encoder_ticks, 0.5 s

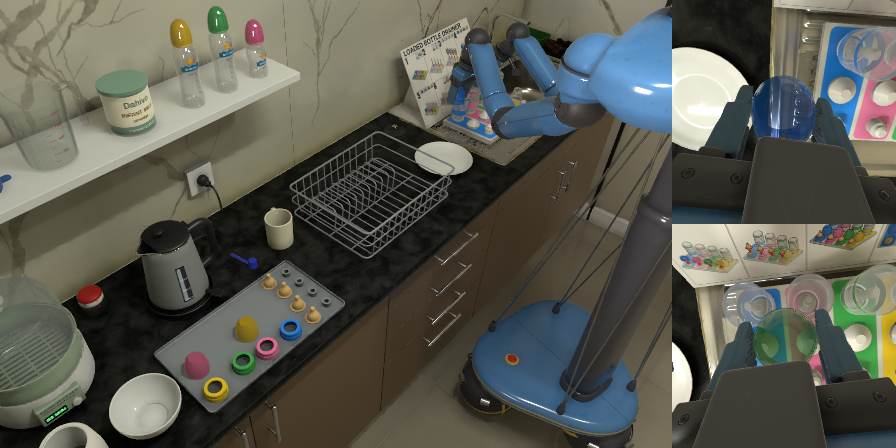R joints -5 38 86 6 -97 -10, 717 -136 175, 46 15 -88, 30 -95 -1, 56. L joints -21 46 74 -6 -111 25, 667 15 172, 20 3 -98, 12 -99 0, 56. Torso joints 670. Base. Camera -600 1320 1152, 63 -40 -66, -54 -84 -1
1989,2486,3028,2117,950,1936,56,1813,2577,2894,1982,790,2334,56,670,0,0,2048

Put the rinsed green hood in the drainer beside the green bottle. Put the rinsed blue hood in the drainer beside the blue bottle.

1986,2486,3027,2113,950,1938,44,1815,2575,2897,1984,789,2333,44,670,5,-59,2013
